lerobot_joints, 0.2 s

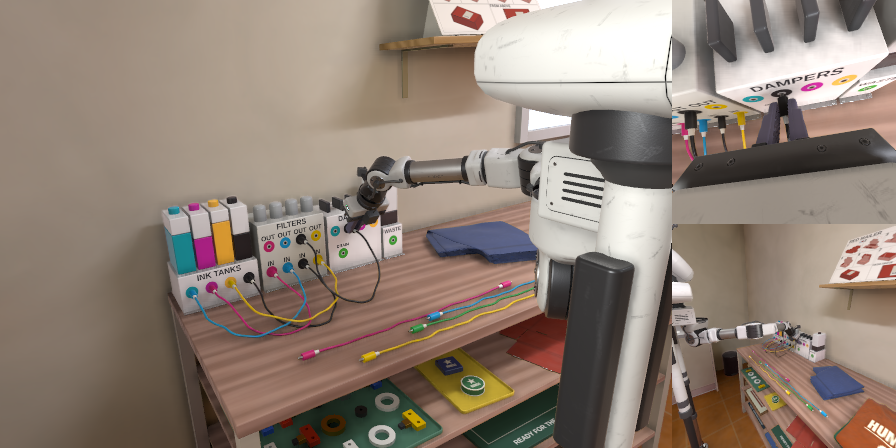R joints 50 100 -99 79 -102 48 38, 973 -109 128, 65 1 -76, 1 -100 0, 13. Torso joints 619. Base. Camera -79 507 532, 84 -45 -31, -49 -87 -6
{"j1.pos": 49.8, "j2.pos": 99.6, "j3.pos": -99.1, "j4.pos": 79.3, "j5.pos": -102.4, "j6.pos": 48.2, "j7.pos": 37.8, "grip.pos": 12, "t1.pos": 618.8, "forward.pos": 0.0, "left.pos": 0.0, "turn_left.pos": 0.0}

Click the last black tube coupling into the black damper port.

{"j1.pos": 47.9, "j2.pos": 99.0, "j3.pos": -99.3, "j4.pos": 76.2, "j5.pos": -102.3, "j6.pos": 47.8, "j7.pos": 36.4, "grip.pos": 0, "t1.pos": 618.8, "forward.pos": 0.1, "left.pos": 0.0, "turn_left.pos": 0.0}
